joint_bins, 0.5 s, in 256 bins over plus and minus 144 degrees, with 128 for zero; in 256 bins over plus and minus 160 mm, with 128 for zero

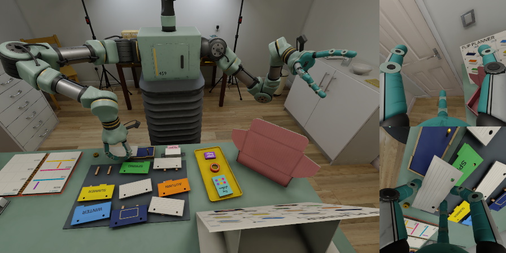R joints 106 47 -125 125 105 -76 100, 404 -231 75, 4 0 -100, 100 -4 4, 52, tips 0 -53 146, 20 14 149, -20 14 149. L joints 12 48 43 141 76 -97 143, 438 488 394, 98 17 -7, 17 -98 7, 142, tips 0 82 147, 71 -41 147, -71 -41 147. Torso joints 353. Base. Camera 914 -15 627, -76 10 -64, 12 99 1

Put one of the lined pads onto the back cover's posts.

126 121 128 133 123 128 142 66 128 128 128 128 128 128 128 128 128 128 128 128 128 128 128 128 255 128 128 128 128 128 128 128 128 128 128 128 128 128
